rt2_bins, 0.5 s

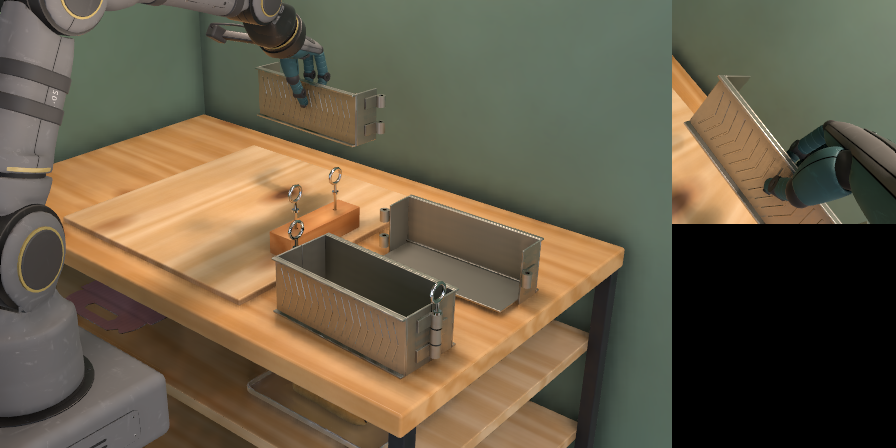R 610 96 172, 15 2 -99, 98 11 15, 0, tips 15 35 104, 18 45 105, 3 43 103. Base. Camera -358 -805 600, 68 59 -43, 66 -75 0

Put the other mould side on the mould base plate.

0 84 47 137 130 126 133 255 128 128 128 128 128 128 128 128 128 128 128 128
